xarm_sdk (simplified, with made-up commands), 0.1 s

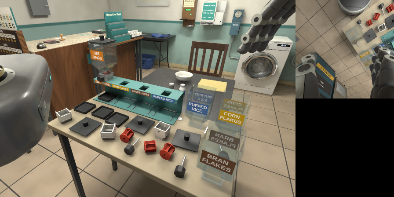R 616 -122 438, 0 0 -100, 0 100 0, 152, tips 0 -92 176, 30 90 178, 0 90 178, -30 90 178. Base. Camera 224 -300 512, 35 80 -48, 91 -40 0
arm.set_servo_cartesian([616.4, -122.1, 437.6, -180.0, 0.0, 180.0])
arm.set_gripper_position(850)
arm.move_thumb(0.0, -92.4, 176.0)
arm.move_index(30.3, 90.2, 178.2)
arm.move_middle(0.0, 90.2, 178.2)
arm.move_ring(-30.3, 90.2, 178.2)
base.move(0.0, 0.0, 0.0)

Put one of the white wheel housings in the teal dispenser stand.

arm.set_servo_cartesian([616.5, -122.1, 415.4, -180.0, 0.0, 180.0])
arm.move_thumb(0.0, -92.3, 176.1)
arm.move_index(30.3, 90.1, 178.2)
arm.move_middle(0.0, 90.1, 178.2)
arm.move_ring(-30.3, 90.1, 178.2)
